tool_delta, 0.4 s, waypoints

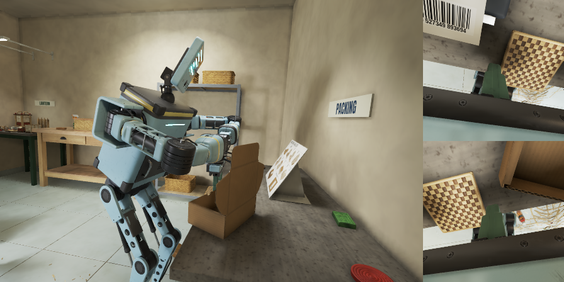R 35 334 911, 0 100 0, -18 0 -98, 0. L 64 333 1072, 0 100 -1, -18 -1 -98, 0. Base. Camera 391, 1 12 99, 100 -5 0

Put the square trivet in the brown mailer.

R501499510500500500500 L500500511500500500500 B500500500
